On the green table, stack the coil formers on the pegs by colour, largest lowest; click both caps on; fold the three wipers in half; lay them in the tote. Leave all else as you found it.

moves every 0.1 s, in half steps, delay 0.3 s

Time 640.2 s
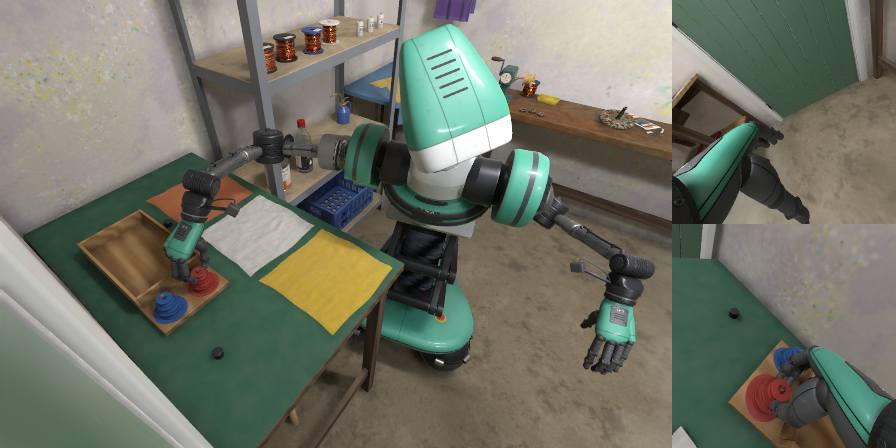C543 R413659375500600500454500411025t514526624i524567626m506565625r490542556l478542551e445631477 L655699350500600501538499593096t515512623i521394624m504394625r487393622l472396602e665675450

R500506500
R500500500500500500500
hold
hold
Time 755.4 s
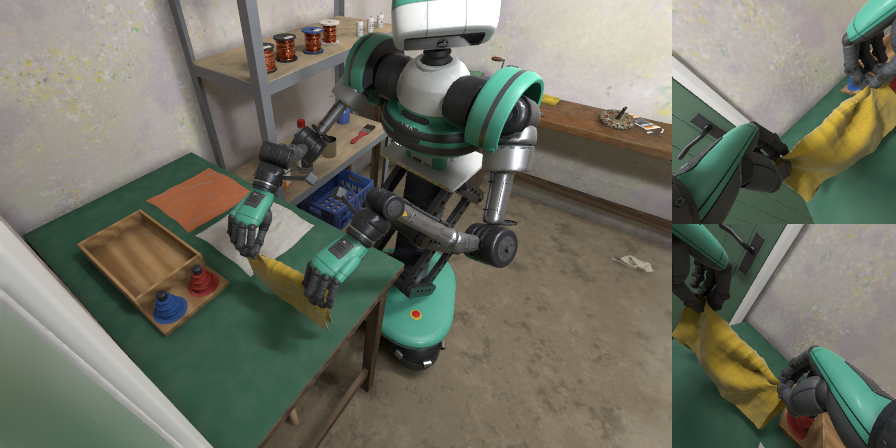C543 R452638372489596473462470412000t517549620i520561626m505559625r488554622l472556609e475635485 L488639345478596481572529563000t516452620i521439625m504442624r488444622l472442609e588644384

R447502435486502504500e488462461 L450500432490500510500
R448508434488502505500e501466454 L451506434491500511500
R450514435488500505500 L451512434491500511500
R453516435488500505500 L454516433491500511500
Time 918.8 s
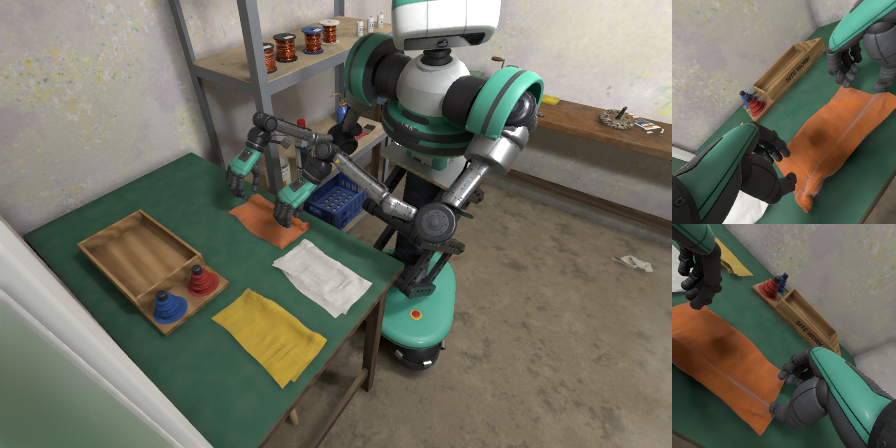C543 R428660458491600498442493419034t515523625i521571625m504572625r487572622l472574609e502653524 L465660430491600501584507554028t515473623i521430625m504429625r487428621l473426609e555633390

R516524516 L510526519
R508534509502500501500 L505534509
R503534503 L503532503
R502524501 L502524501
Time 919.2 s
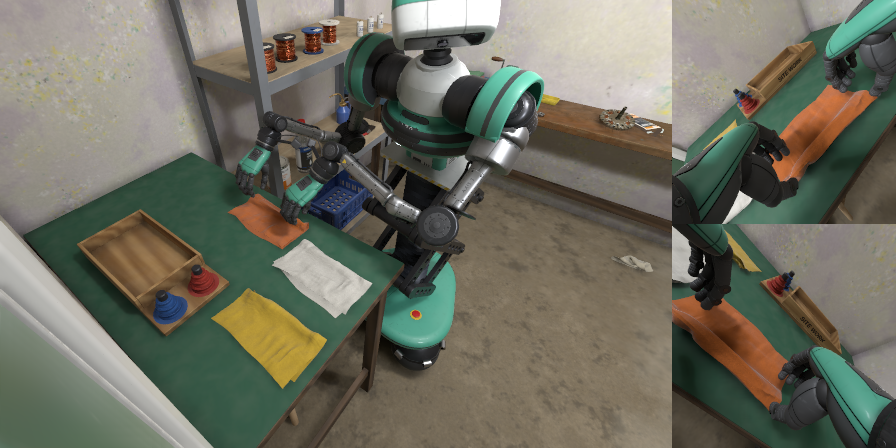C543 R433663463487599500444493418034t515522625i521571625m504572625r487572622l472574609e509653530 L468663436489599505585507552034t515477624i521429625m504429626r487429621l473426609e558636391

R502512501 L500512500
Le499496494
hold
hold
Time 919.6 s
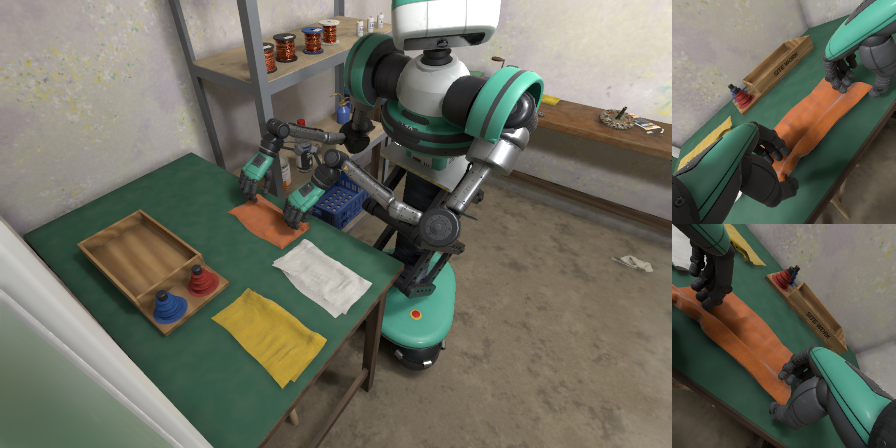C543 R434668464487599501444494418034t515522625i521571625m504572625r487572622l472574609e514653531 L469669437489599506585506552034t515478624i521428625m504429626r487429621l473426609e560638392

hold
R500500500 L502500501
R500506500 L502506501
R500514500 L500514500
R500514500 L500514500
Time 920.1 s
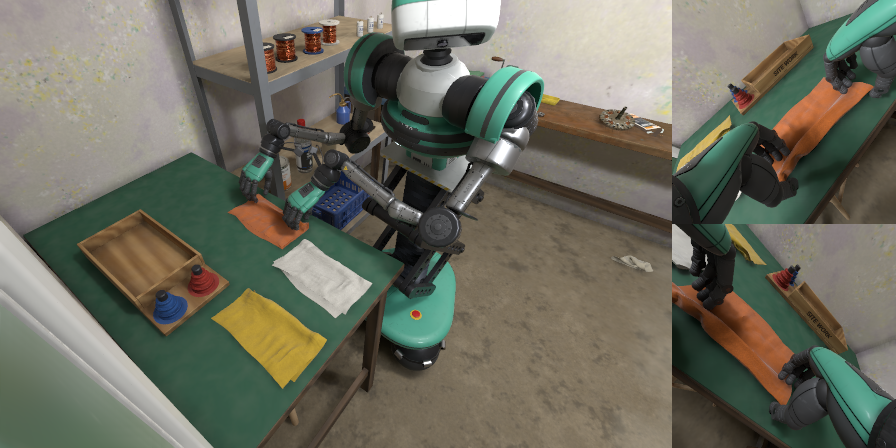C543 R434669464487599501444494418034t515522625i521571625m504572625r487572622l472574609e514653531 L469669436489599506585506552034t515478624i521428625m504429626r487429621l473426609e560637391

R500508500 L500510500
R500508500 L500506500
R500506500 L500508500m500500499
Lt500501501
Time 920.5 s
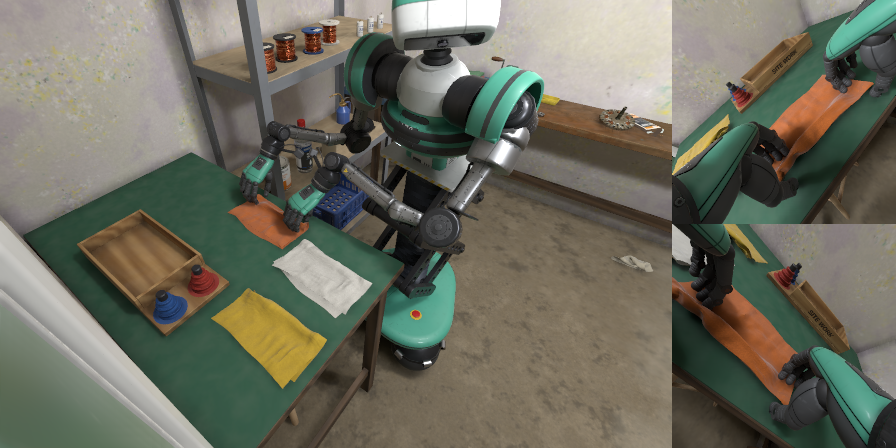C543 R434671464487599501444494418034t515522625i521571625m504572625r487572622l472574609e515653532 L469671437489599506585507553034t515477624i521428625m504429626r487429621l473426609e560638392

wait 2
L500506497
hold
R498504499t501502500i500498500m500498500r500498500l500498500 L498506499t501500500i500502500m500502500r500502500l500502500
R497504497t501505499m500499499r500494500l500494500 L497506497t500497499m500500501r500505500l500505500
R495504496t501511498i500495499m500497499 Lt501491498i500504499m500501500l500505500
R495504496t502518496i500492498m500496499r500496500l500496500 L495506496t501484497i500507499m500503499
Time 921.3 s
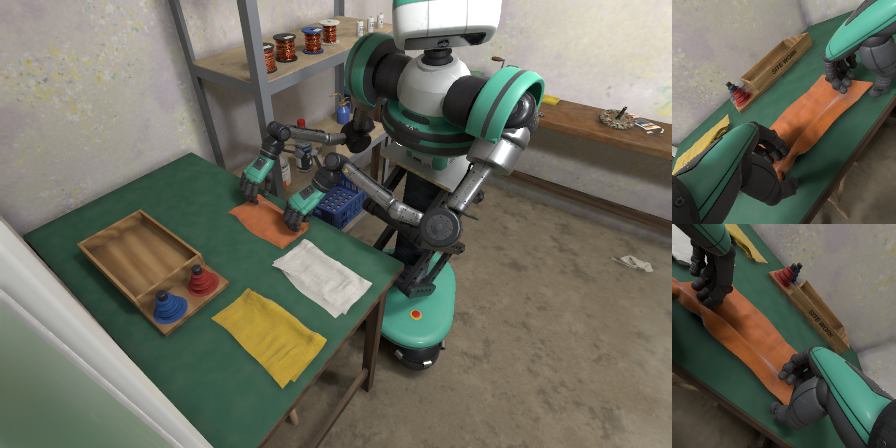C543 R434671464487599501444494418034t514523624i521571625m504572625r487572622l472574609e515653532 L469671437489599506585506552033t515477624i521428625m504429625r487429621l473426609e560638392

R495504493r500498500 L494504495t501485497i500506499l500502500
R497502495t501511497i500494499m500496500r500498500l500497500 L494502495t501487497i500507499m500504500r500502500l500502500
R498502496t500506498i500495499m500496499r500497500l500497500 L495502496t501490497i500507499m500504500r500503500l500503500
R498502496t500505499m500497500r500497500l500497500 L497502497t501492498i500506499m500504500r500504500l500504500
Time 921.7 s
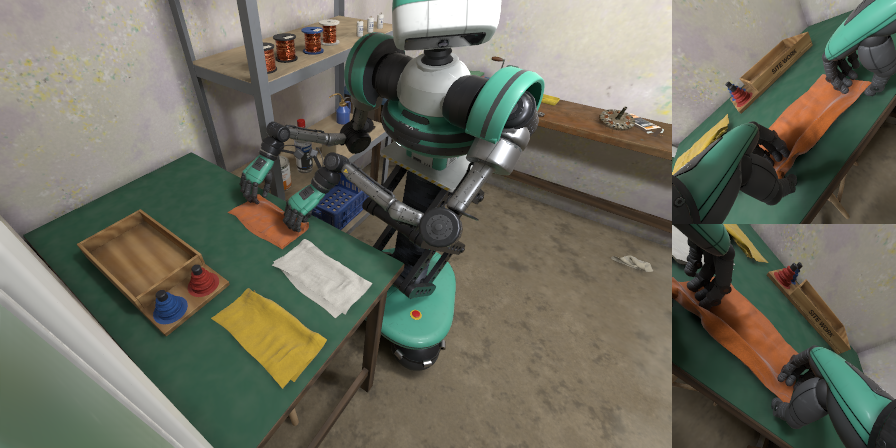C543 R434671463487599501444494418020t515532623i521566624m504568624r487566622l472568610e514653531 L468671436489599506585506552022t515469623i521433625m504431624r487433621l472431609e560638392

R498504496t500505499i500495499m500497500r500497500l500497500 L497504497i500505499m500504500r500504500l500504500
Rt500505499i500495499m500497500r500497500l500497500 Lt500495499i499505499m500504500r500504500l500504500
R498506499t500506498i500495499m500497499r500497500 Ll500503500
Rt500507498i500495499m500497499l500498500 Lt500497499r500503500l500503500
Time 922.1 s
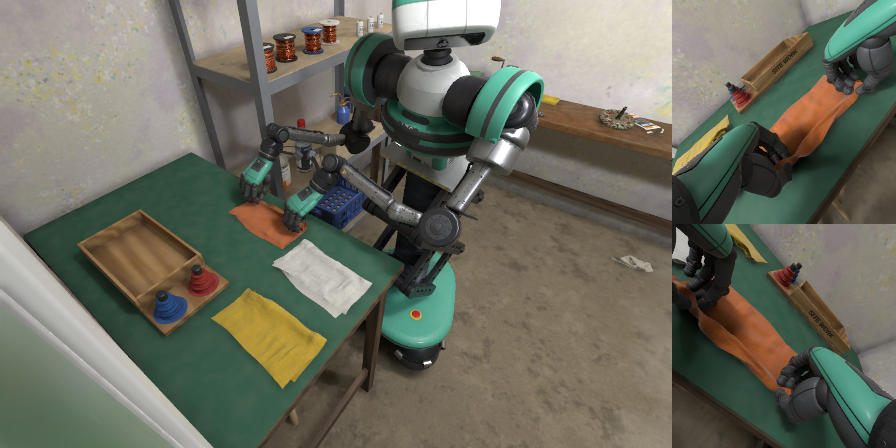C543 R433671462487599501444493418005t516542620i521560623m504564624r487563622l472565610e514654531 L467671436489599505585507552002t517456620i521441624m504436624r488436621l472434609e560638392

Rt500505499m500498500r500498500l500498500 Lt500500501i500503499r500503500
Rt499503499i500497500 Lt499503502i500502500m500501501l500502500
Rt499501500r500498500l501498500 Lt499505502i501500500m500500501
Rt499499501i500499500 L500506500t499504501r500502500l500502500
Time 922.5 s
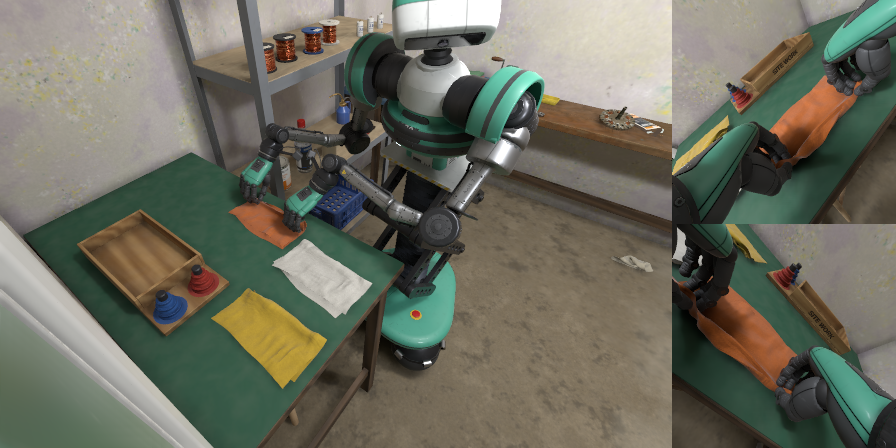C543 R433671462487599501444493418002t517543621i521558623m504561624r487560622l472562610e514654530 L467671436489599505585507552000t516455620i520441624m504439624r487440621l472439609e560638392

Rt499497502i500500501m500500501l500498500 L500506500t500504501m500500501r500502500
Rt499496502i500501501r500499500 Lt500503501i500499501
Rt499496501r500499500 Lt500503501
Rr500498500l500498500
Rt499500500i500499500m500499500 Lt500499500i500501500
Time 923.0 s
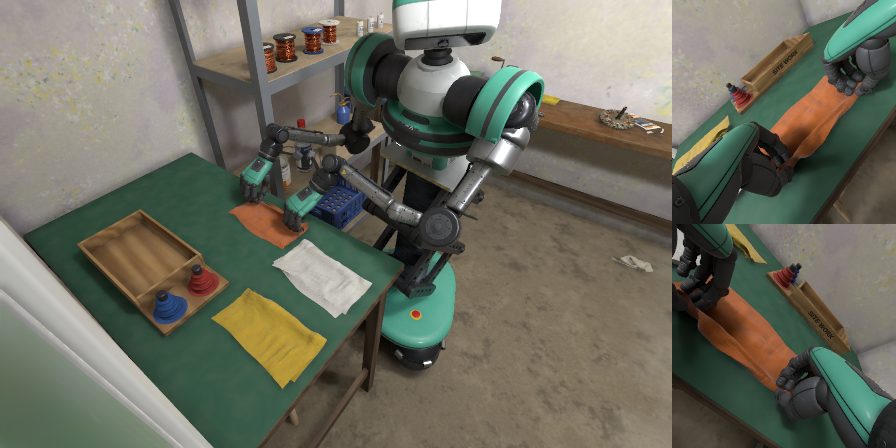C543 R433671462487599501444493418004t516540623i521558624m504560625r487557622l472559610e514654530 L467671435489599505585507552006t515461623i521441624m504440624r487443622l472442609e560638392

R499506502t500506498i500497499m500497499 Lt501493498i500504499m500501500
R500504503t501512496i500494498m500496498 Lt501487495i499507497m500503499
L502504501t501488495i499507497r500501500
L502504501m500503500
Rr500499500 Lt501492497
Ri499493498
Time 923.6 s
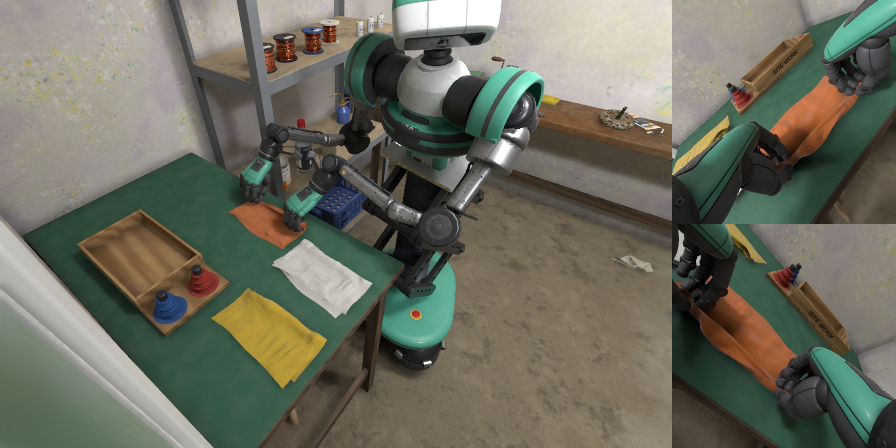C543 R433671462487599501444493418001t516542622i521557624m504558624r487555622l472556610e513654530 L467671435489599505585507552000t516457622i521443624m504441624r487444621l472442609e560638392

Lt501492497r500501500l501501500
L502506501
Ri500493498m500497500 Lr500501500
Rt501510497
Rt501510496l500499500
Ri500492497r500499500
Rt501511496m501497498l500498500
R500506500r500499500 Lt501492497
R500504500 L502504501
R498500499m500497499 L500500500500502500500
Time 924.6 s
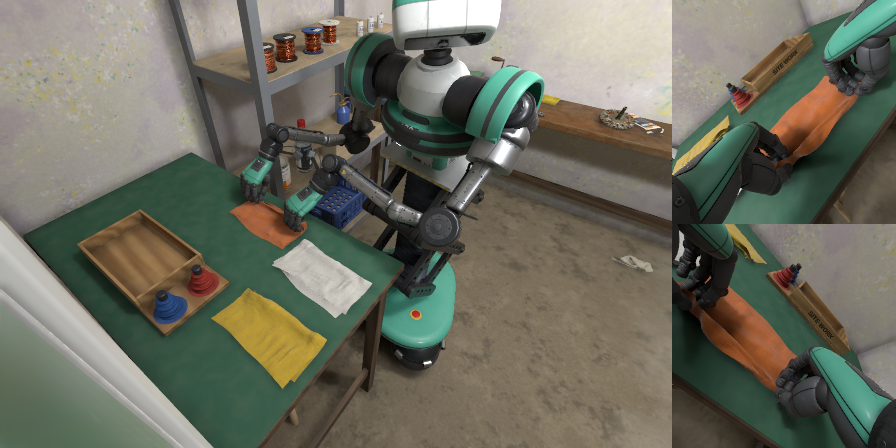C543 R433671462487599501444493418000t516543622i521557625m504557624r487553622l472555610e514654530 L467671435489599505585507552000t516456621i521443624m504443624r487444622l473443609e560638392

R497496497498500499500 L500494500
R497488497497500500500 L498486499499502502500i500507498r500501500
R495480496496500502500 L498480496497500503500t501492497
R495476496496502502500 L498478496497500503500m500501500
R495478496496502502500 L498478496497502503500l500501500
R497480497497502500500 L497476497t501491497r500501500
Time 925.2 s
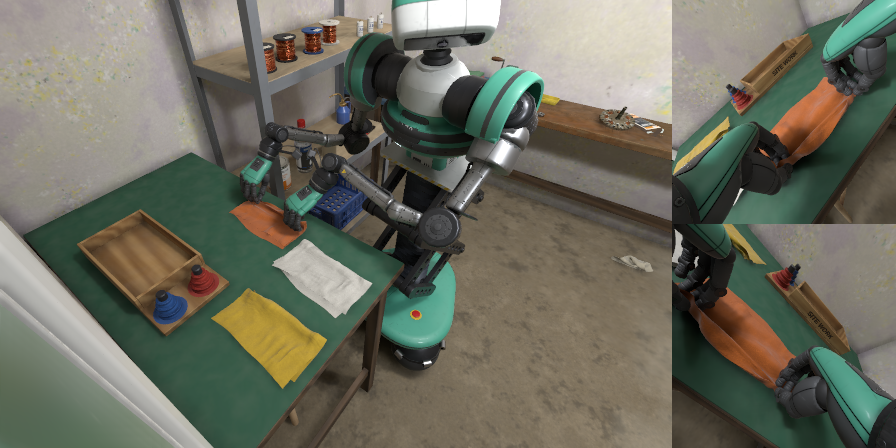C543 R433670462487599500443493418000t516543622i521557625m504556624r487553622l472554610e513654530 L467670435488599505585508551000t516456621i521442624m504443624r487445622l473443609e560638391

R497480497497500500500 L497478497497502503500
R497484497497500500500 L498484499i499508498
R498490499497500500500 L501490498497500500500m500502499r500501500l500501500
R500494500i499491497 Lt501491496
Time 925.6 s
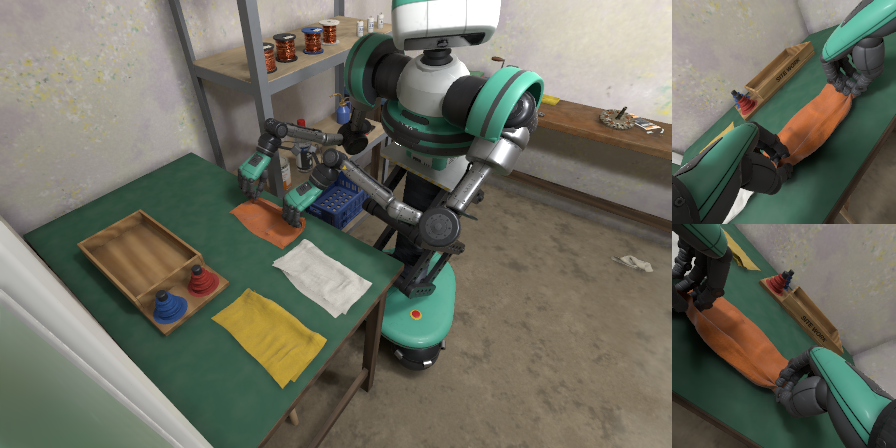C543 R432666461486599497443490419000t516543622i521558625m504556624r487553622l472554610e512654529 L466666434486599503586510550000t516456622i521442625m504444624r487445622l473444609e559637390

R500498500 L500498500t501490496i500509497
Rm500498499r500499500
hold
hold
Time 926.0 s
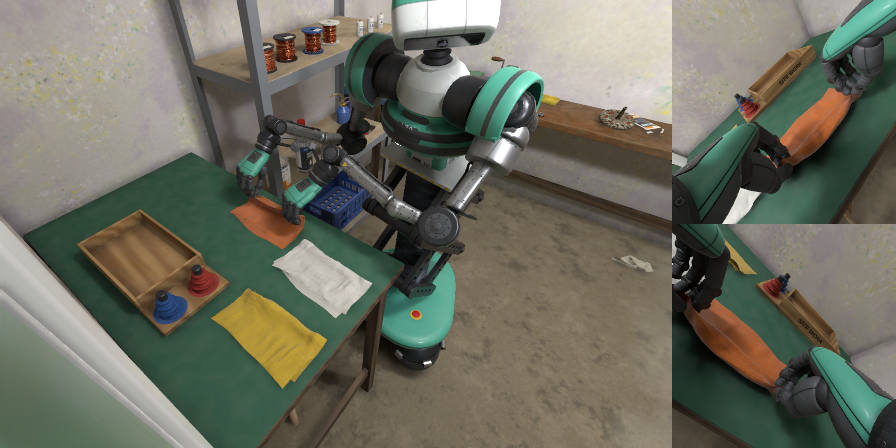C543 R432663460486599496443489419000t516543622i521558625m504556624r487553622l472554610e511654529 L466663434486599502586512550000t516456622i520442625m504444624r487447622l473445609e559636390

R498492496497500500500 L498492499499500502500
R495484493496502502500 L495484493497500503500
R493474489493502502500 L492474491496502505500
R492470488493502502500 L490468487493502505500
R489464485490502502500 L489464485492502506500
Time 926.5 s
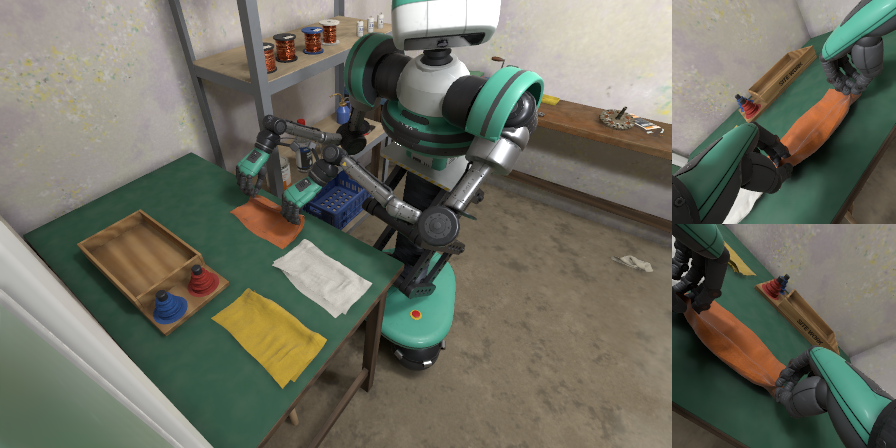C543 R431662460486599495443488419000t516543622i521557625m504556624r488552622l472554610e510654529 L466662434485599501586512550000t516456622i521442625m504444624r487447622l473445609e558636390

R489464485490502502500 L489464485492502506500e489482488
R489464485490502502500 L489464485492502506500e489480488
R489464485490502502500 L489464485493500505500e489482488
R487466484492502504500 L487466484493500505500
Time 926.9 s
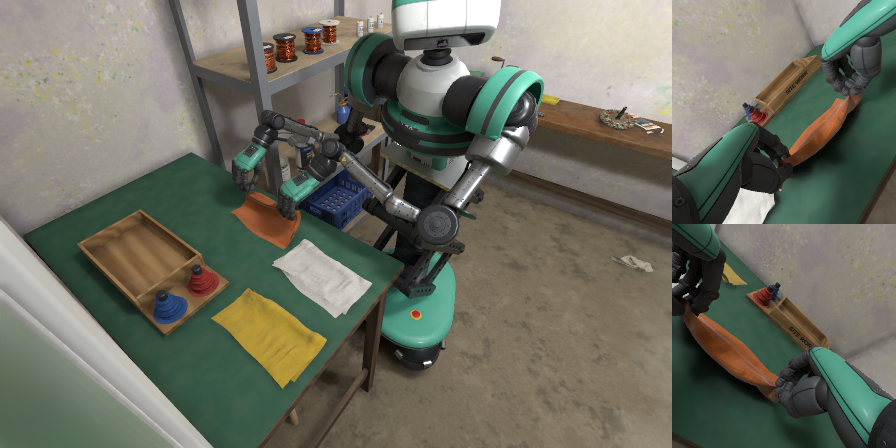C543 R429656457484598489442482421000t516543622i521557625m504556624r488552622l472554610e508654527 L463656431481598497586518548000t516456622i521442625m504444624r487447622l473445609e557634389

R486468483492502504500 L486468483493502505500
R484470479492502504500 L484470479494502508500
R482472478492502504500 L482472478494502508500
R482474478492502504500 L482474478494502508500
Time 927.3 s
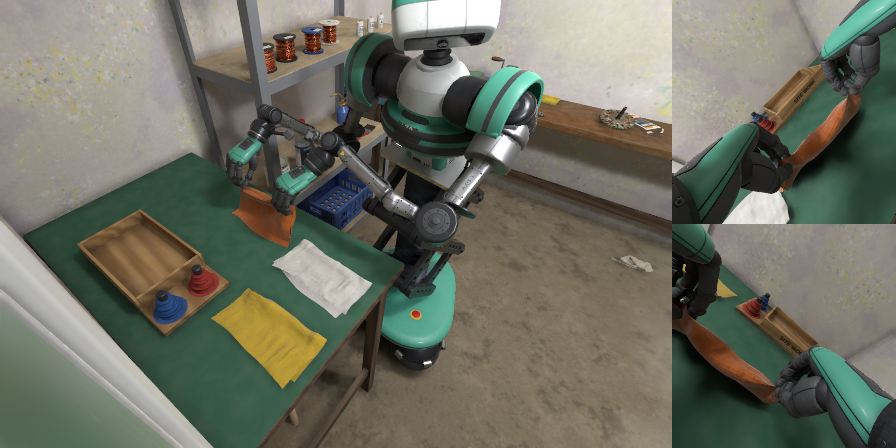C543 R426649454482597484441476423000t516543622i521557625m504556624r488552622l472554610e504654524 L461649428478597492585523547000t516456622i521442625m504444624r487447622l473445609e555630387

R482474478492502504500 L482474478495502506500
R482474478492502504500 L482472475495500506500
R481474476492502504500 L482472475495500506500
R481474476492500504500e485496474 L482474478494502508500
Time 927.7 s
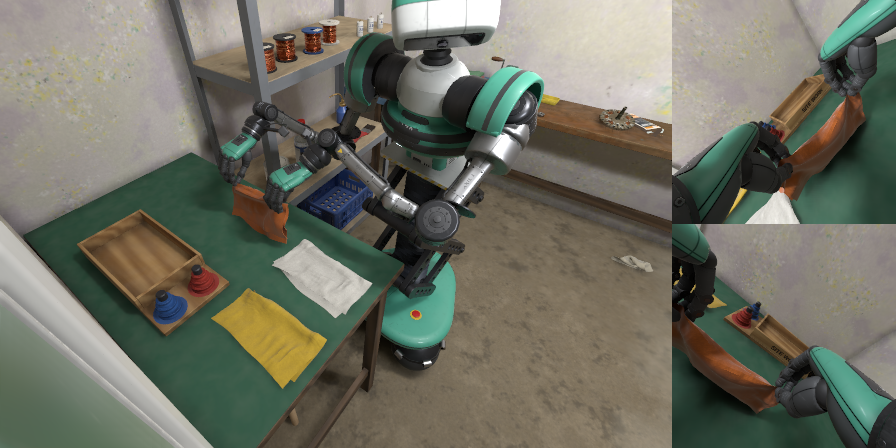C543 R423643449480596478441470425000t516543622i521557625m504556624r488552622l472554610e500653520 L457643423473595488585530544000t516456622i521442625m504444624r487447622l473445609e554628385

R481474476492500504500e485496474 L482474478494502508500
R481478476493502505500e485496477 L479476475495502506500
R478482477493502505500 L478480474495502506500
R475482474493502505500 L476484472496502507500
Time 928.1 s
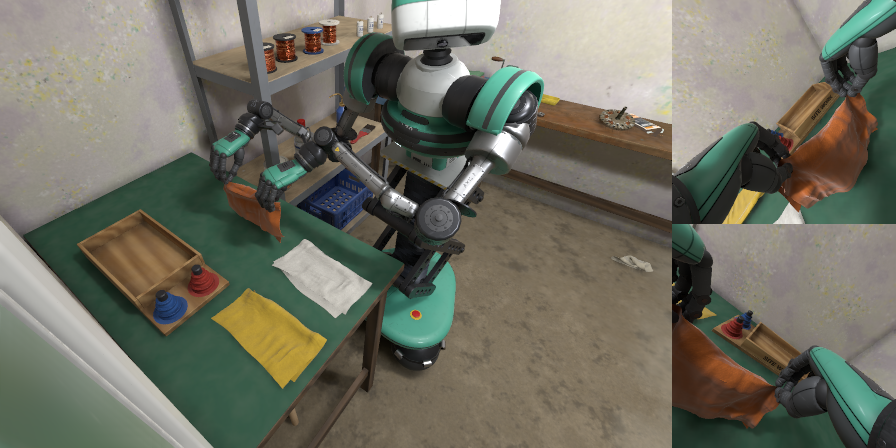C543 R419638444477594473441465427000t516543622i521557625m504556624r488552622l472554610e496653516 L453638418468594485584535542000t516456622i521442625m504444624r487447622l473445609e553625383

R475484474493502505500 L476484472496502507500
R476486472493504505500 L476486472498502506500
R476486472493504505500 L478484474498502506500e499486489
R475484474495502506500 L476484472496502507500
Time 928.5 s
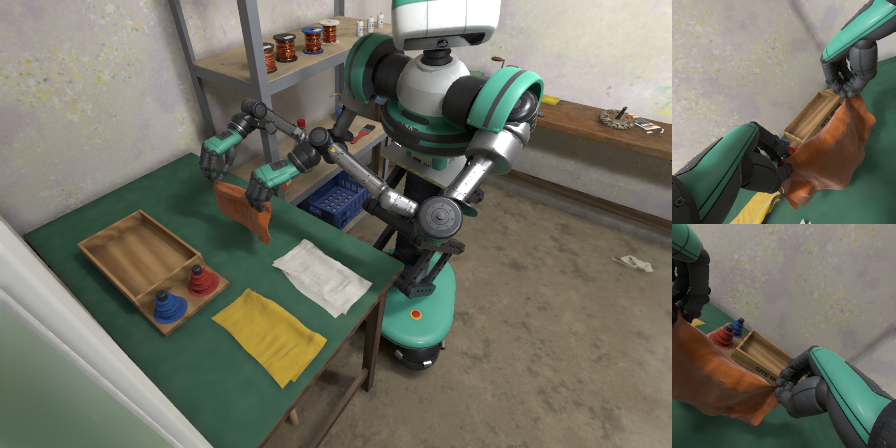C543 R414634439474592469441460430000t516543622i521557625m504556624r488552622l472554610e493651511 L448634413464592483582540540000t516456622i521442625m504444624r487447622l473445609e553623381

R476486475496502505500 L476484472496502507500
R481488479496502505500 L481488479498502506500
R487492484 L487492484499502504500
R494494492497500503500 L494496492
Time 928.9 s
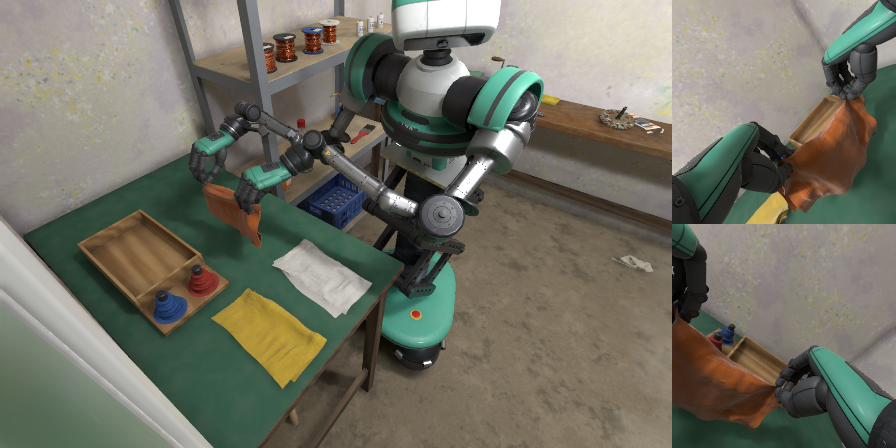C543 R408631433471589466441455432000t516543622i521557625m504556624r488552622l472554610e490650507 L443631407459589481581545538000t516456622i521442625m504444624r487447622l473445609e552620380

hold
hold
hold
hold
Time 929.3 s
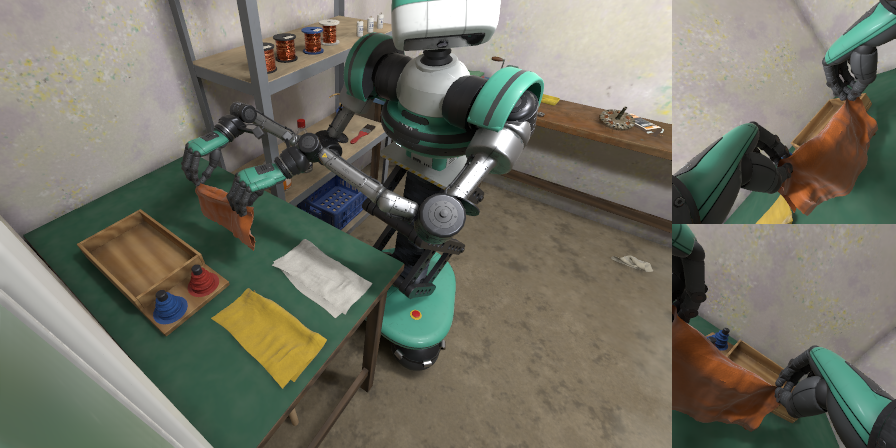C543 R406630430469588465442453434000t516543622i521557625m504556624r488552622l472554610e488649504 L440630404457588481580547537000t516456622i521442625m504444624r487447622l473445609e552619379

L500498500
hold
hold
hold
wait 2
